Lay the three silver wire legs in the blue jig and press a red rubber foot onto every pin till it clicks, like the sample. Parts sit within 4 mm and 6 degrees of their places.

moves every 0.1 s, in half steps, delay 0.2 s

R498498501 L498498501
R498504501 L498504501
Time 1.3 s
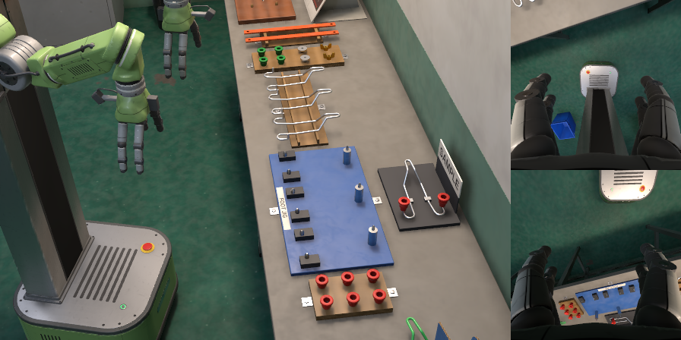C540 R428735555500600500519500598126t518426647i518574647m482574647r482426647e361697585 L446726631500600500481500402126t518574647i518426647m482426647r482574647e388686676

R498518501e500518500 L498518501e500518500
R498534501e498534501 L498534501e498534501
R499546503e498546501 L498546501e498546501
R499546503e498546501 L499546503e498546501
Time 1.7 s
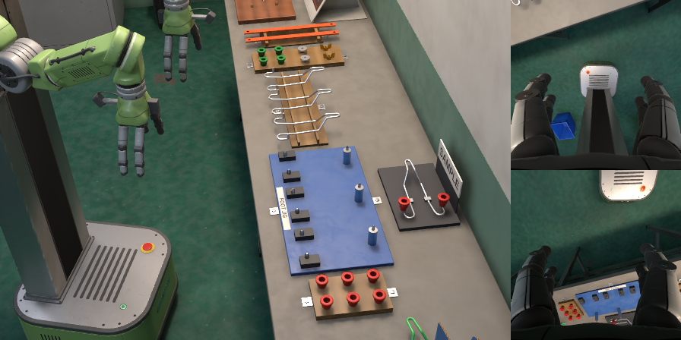C540 R428738555500600500519500598126t518426647i518574647m482574647r482426647e361699585 L446729631500600500481500402126t518574647i518426647m482426647r482574647e388688676

R498542501e500544500 L499542503e498544501
R496540501e500544500 L498540501e500544500
R496536501e500540500 L496536501e500540500
R498524501e501528497 L498522501e501530497
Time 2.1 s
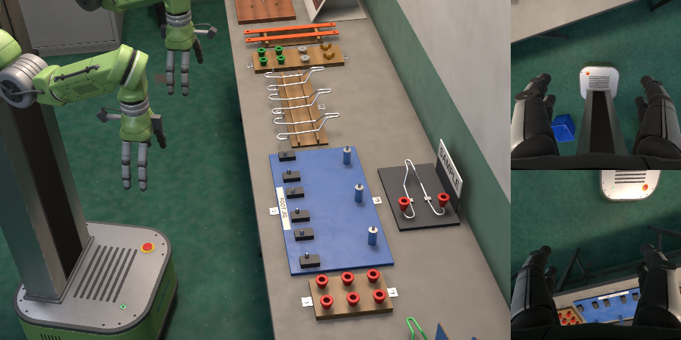C540 R428748555500600500519500598126t518426647i518574647m482574647r482426647e361709586 L446739631500600500481500402126t518574647i518426647m482426647r482574647e388698676

L498508501e500512500
Re500502500 Le500502500
hold
hold
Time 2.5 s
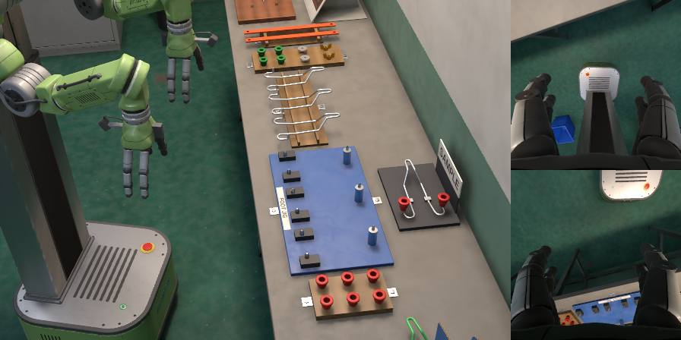C540 R428752555500600500519500598126t518426647i518574647m482574647r482426647e361715585 L446743631500600500481500402126t518574647i518426647m482426647r482574647e388704676

hold
B502497502
B506490505
B512482508
B517475512
